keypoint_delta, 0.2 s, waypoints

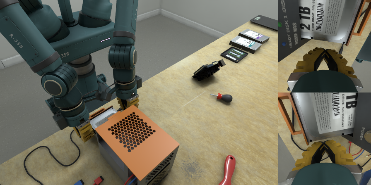R -155 502 332, 19 97 -18, 66 -26 -70, 0. L -25 494 439, 7 99 -12, -66 14 74, 0. Camera 557, 2 69 72, 100 -3 0

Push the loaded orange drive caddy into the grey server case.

R488510517505499495510495489 L502497508499499500499499500
